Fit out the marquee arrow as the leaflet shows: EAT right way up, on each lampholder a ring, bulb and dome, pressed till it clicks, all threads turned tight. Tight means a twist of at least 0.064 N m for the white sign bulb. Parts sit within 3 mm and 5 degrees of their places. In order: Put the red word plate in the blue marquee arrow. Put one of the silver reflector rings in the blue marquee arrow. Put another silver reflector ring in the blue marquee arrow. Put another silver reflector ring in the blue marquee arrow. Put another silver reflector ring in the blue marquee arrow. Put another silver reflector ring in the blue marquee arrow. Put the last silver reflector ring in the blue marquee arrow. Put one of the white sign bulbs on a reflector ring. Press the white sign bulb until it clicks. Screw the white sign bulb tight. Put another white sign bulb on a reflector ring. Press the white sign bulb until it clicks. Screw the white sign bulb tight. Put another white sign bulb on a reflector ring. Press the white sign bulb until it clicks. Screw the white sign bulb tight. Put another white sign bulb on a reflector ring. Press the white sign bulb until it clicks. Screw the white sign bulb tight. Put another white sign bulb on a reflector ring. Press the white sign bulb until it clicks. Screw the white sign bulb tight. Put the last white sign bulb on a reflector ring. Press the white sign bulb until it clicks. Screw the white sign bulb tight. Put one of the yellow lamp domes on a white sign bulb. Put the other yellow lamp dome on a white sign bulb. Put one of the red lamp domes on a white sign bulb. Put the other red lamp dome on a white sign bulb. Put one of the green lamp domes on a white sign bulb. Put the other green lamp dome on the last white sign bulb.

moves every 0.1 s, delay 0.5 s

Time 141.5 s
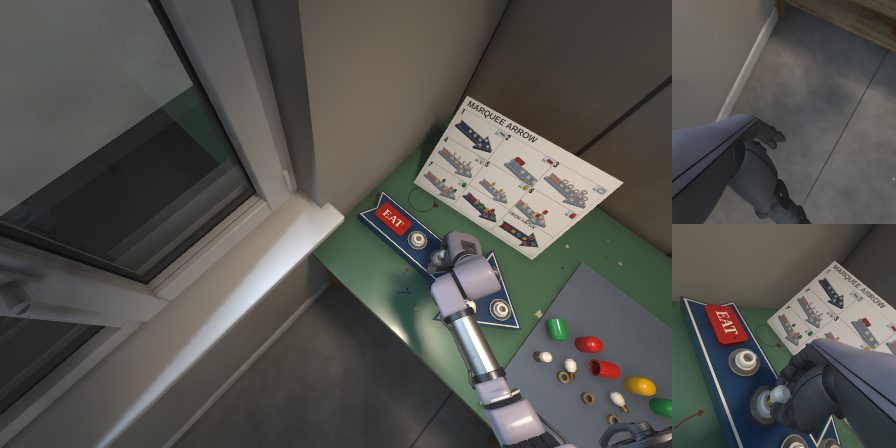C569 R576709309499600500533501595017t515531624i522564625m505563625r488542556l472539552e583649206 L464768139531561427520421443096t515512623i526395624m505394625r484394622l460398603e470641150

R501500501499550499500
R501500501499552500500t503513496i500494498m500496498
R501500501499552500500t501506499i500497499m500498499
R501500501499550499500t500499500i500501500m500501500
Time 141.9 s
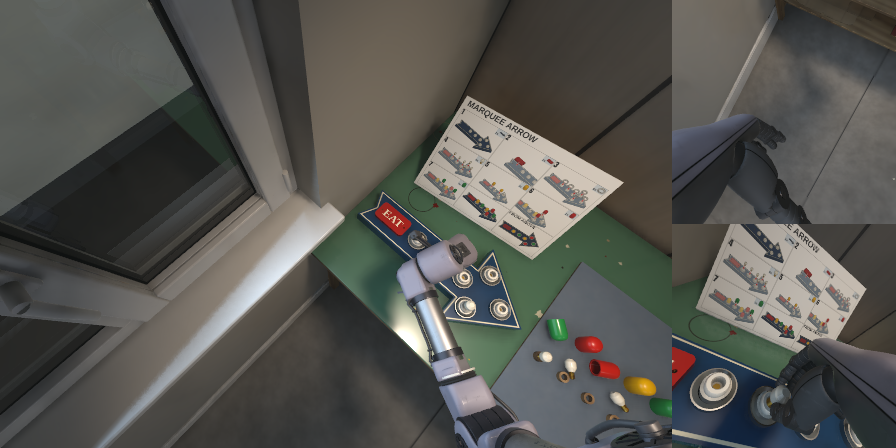C569 R576709309499600501589500546017t515531624i522564625m505562625r488543556l472540551e566652214 L464768139531561427520421443096t515512623i526395624m505394625r484394622l460398603e470641150

R502499501499534499500
R501499501499514500500i500501500m500501500
Rt501500500i500501500m500501500
Rt501498500i500503500m500502500
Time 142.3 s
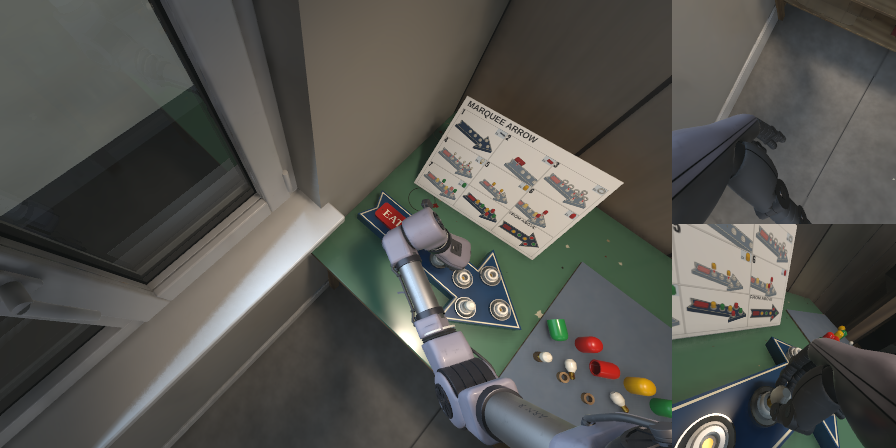C569 R576710309499600501596501473018t515530624i522564625m505562624r488543556l472540551e559652233 L464768139531561427520421443096t515512623i526395624m505394625r484394622l460398603e470641150

Rt501494500i501506500m500506500r500499502l500499502
Rr500499505l500499504
Rr500499505l501498505
R500500499499499500500m500502500r500499505l500498505
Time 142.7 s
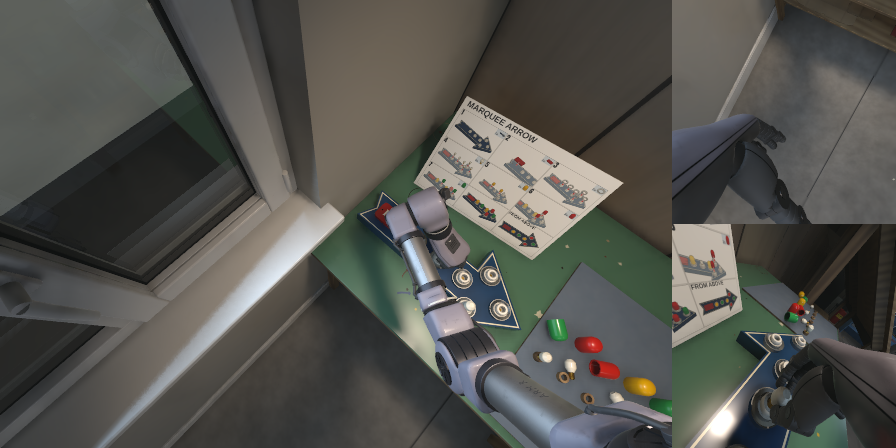C569 R576709309501600501578500437021t514528624i522565625m505564625r488543556l472540551e560649245 L464768139531561427520421443096t515512623i526395624m505394625r484394622l460398603e470641150

R500500500500483500500r500499505l500499504
R499501500500463500500r500499504l500500503
R498501498500452500500r500499503
R498500499500448500500r500499502
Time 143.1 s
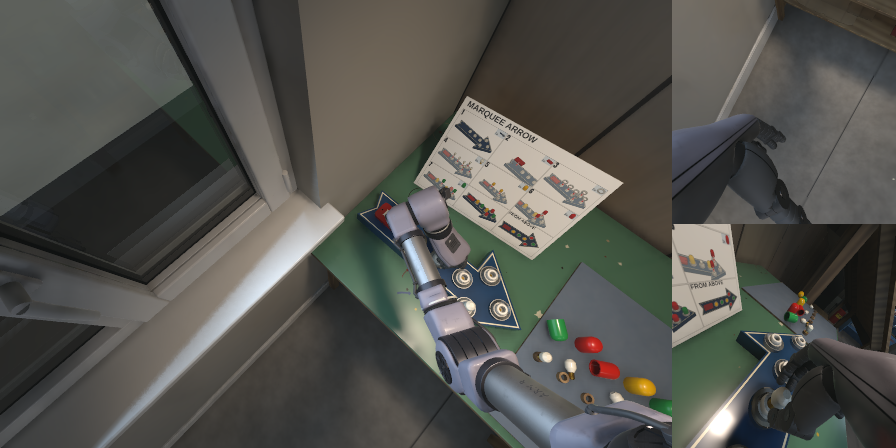C569 R576709310500600500578500437032t515523624i523570625m505570625r488542559l473539554e560649245 L464768139531561427520421443096t515512623i526395624m505394625r484394622l460398603e470641150

R500500500501449500500
R500500500501449500500
R500500499501448500500
R500499499501449500500
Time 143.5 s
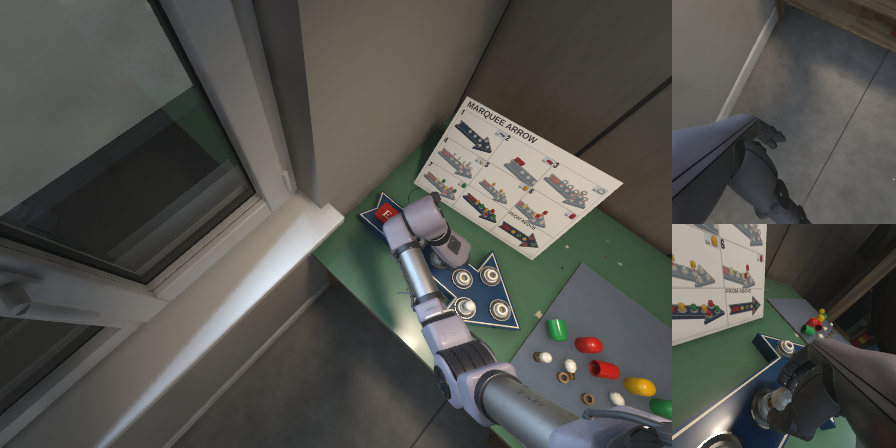C569 R576710310500600500595500468034t515522624i523571625m505571625r489541565l473538559e559650240 L464768139531561427520421443096t515512623i526395624m505394625r484394622l460398603e470641150

R500499499501450500500
R500500500501449501500
R500500500501448501500
R500499500501449501500
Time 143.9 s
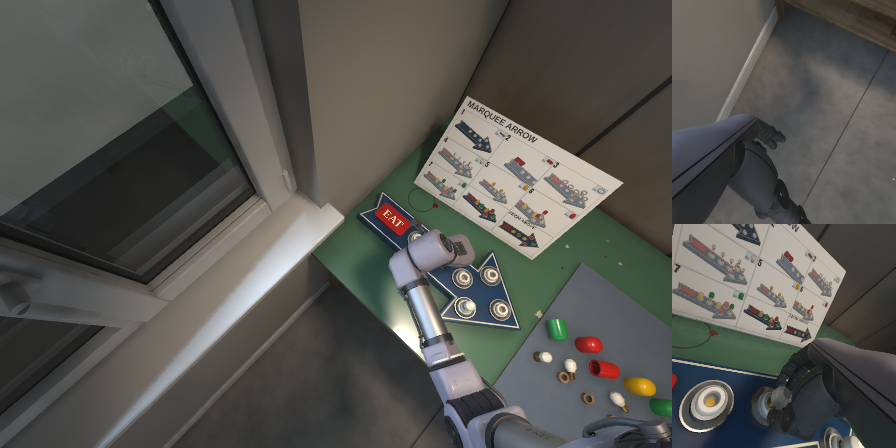C569 R576710309500600499591500542034t515522624i523571625m505571625r489540566l473538559e562652220 L464768139531561427520421443096t515512623i526395624m505394625r484394622l460398603e470641150

R500498499501449501500
R501498500500449501500
R501499500500448501500
R500499501500449501500
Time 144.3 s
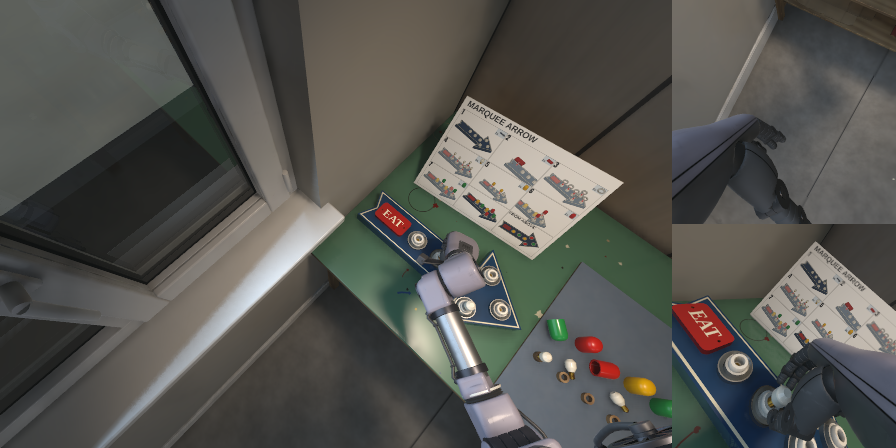C569 R576710309500600499538501593034t515522624i523571625m505571625r489540566l473538559e575651207 L464768139531561427520421443096t515512623i526395624m505394625r484394622l460398603e470641150

R500499500500449501500
R500498500499449502500
R501498501499448502500
R500498502499448502500
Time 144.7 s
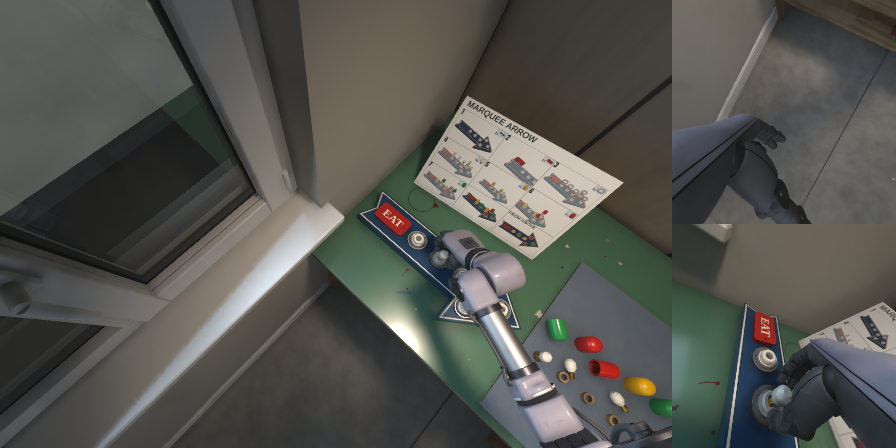C569 R576710309501600499464501593034t515522624i523571625m505571625r489540566l473538559e596645208 L464768139531561427520421443096t515512623i526395624m505394625r484394622l460398603e470641150

R500499501499448501500t500504500i500497500m500496500
R499499500499449501500t500507500i499493500m500493500
R500499500499448501500t500510500i499490500m500490500
R500499501499452500500t500503500i500499500m500499500
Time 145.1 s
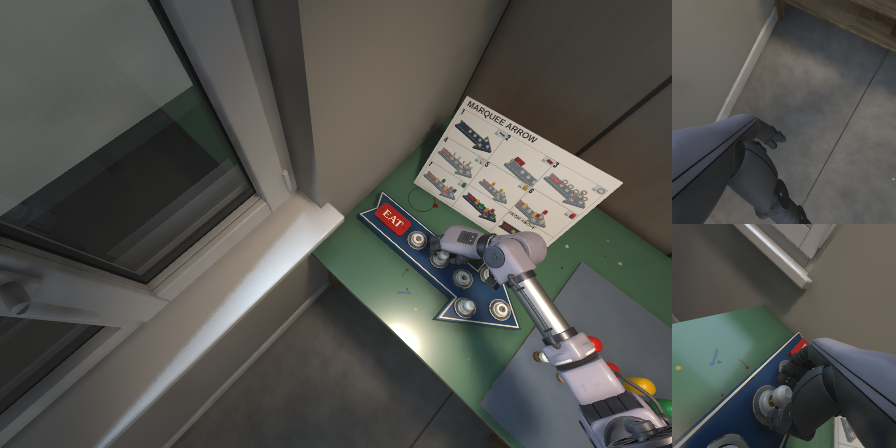C569 R576710309501600500410501544034t515522624i523571625m505571625r489540566l473538559e611639222 L464768139531561427520421443096t515512623i526395624m505394625r484394622l460398603e470641150

R499499501499482500500t501508498i500498499m500497499r500500498l500500498
R499500500499523500500t501513496i500495498m500495497r500500497
R501501498499545499500t501516495i499493498m500494497l500500497
R500500498499551500500t502515496i499491498m500494498r500500497
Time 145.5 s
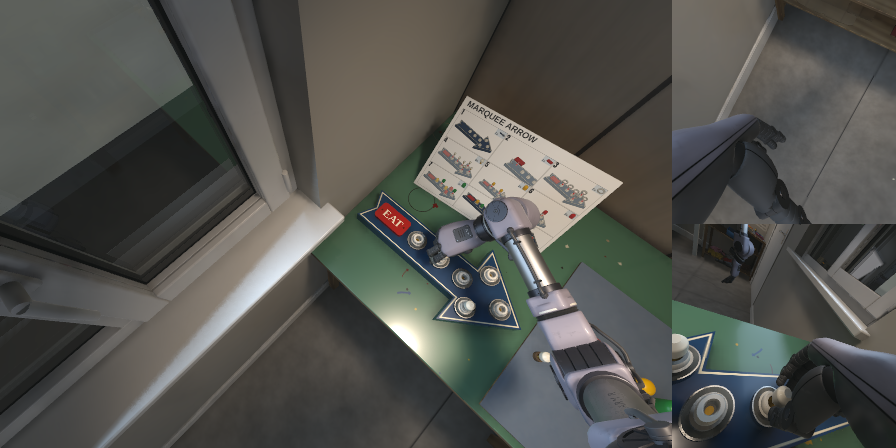C569 R576710309500600501405500470024t515527624i522566625m505566625r489540566l473538559e605641240 L464768139531561427520421443096t515512623i526395624m505394625r484394622l460398603e470641150

R499500498500552501500r500500497l500500498
R499500498501550501500l500500498
R499500498501551500500t503514496r500500497l500500498
R498500499501552500500
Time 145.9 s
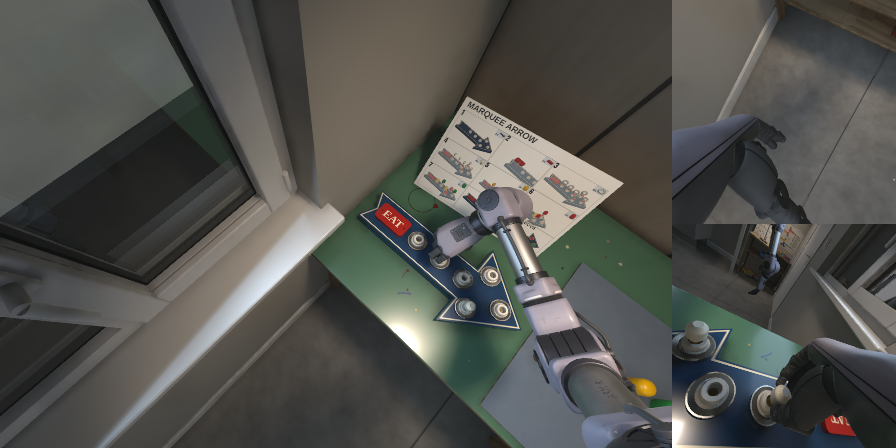C569 R576710309500600500407500464018t514531624i522565625m505563624r489540564l473538557e599642245 L464768139531561427520421443096t515512623i526395624m505394625r484394622l460398603e470641150

R498500499501552501500t504514496r500501497l500501498
R498500499501551501500
R498500500501550500500
R498500500501551499500r500501498l500501498
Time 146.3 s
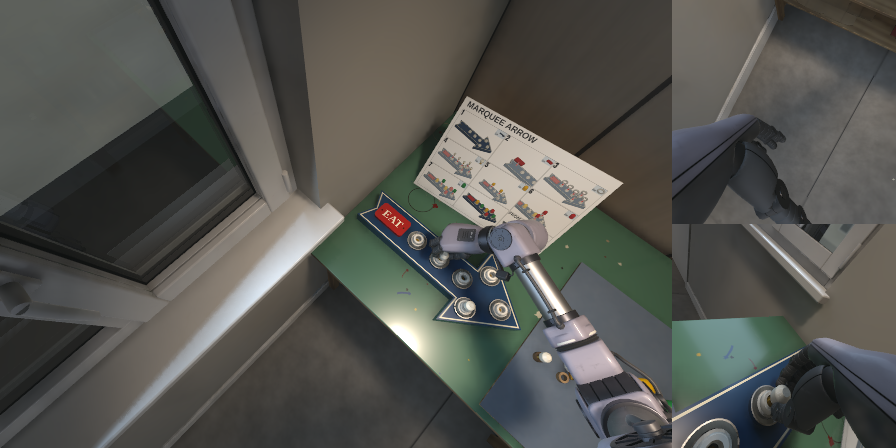C569 R576710309501600499408501538017t514531624i522565625m505563624r489540561l473538555e611639228 L464768139531561427520421443096t515512623i526395624m505394625r484394622l460398603e470641150

R498500501500551499500
R498500501500552499500
R498500501501552499500
R498500502501552499500
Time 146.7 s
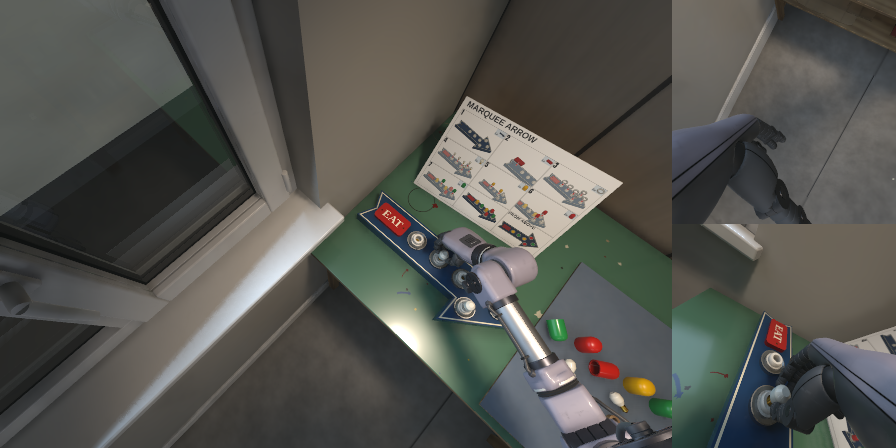C569 R576710309499600499460500591017t515531624i522565625m505562624r488541557l473539553e604643212 L464768139531561427520421443096t515512623i526395624m505394625r484394622l460398603e469641150

R499500502500551499500
R499500502500550499500
R499500502500550499500
R500500502500552499500
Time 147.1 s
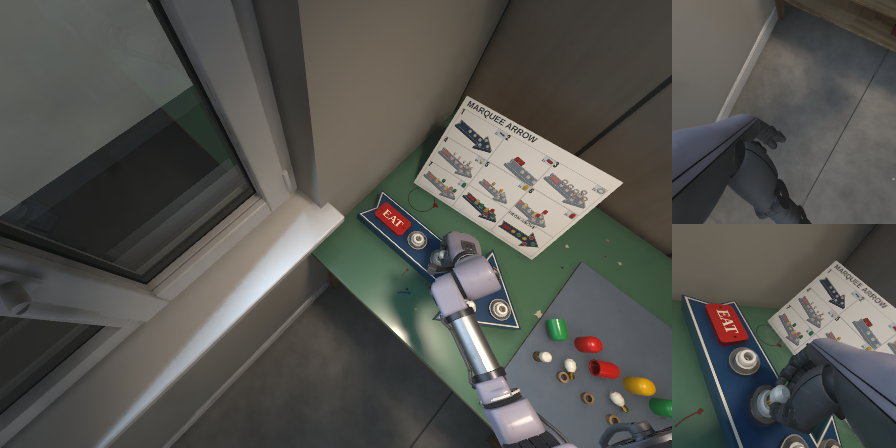C569 R576710309499600499533501594017t516531624i522565625m505562624r488542556l472540551e583649206 L464768139531561427520421443096t515512623i526395624m505394625r484394622l460398603e470641150

R500500502500552499500
R500500502499551500500t502513496i499493498m500497499r500501500l500501500
R501500502499552500500t501505498i500497499m500499499
R501499502499550500500t500499500i500501500m500501500r500499500l500499500
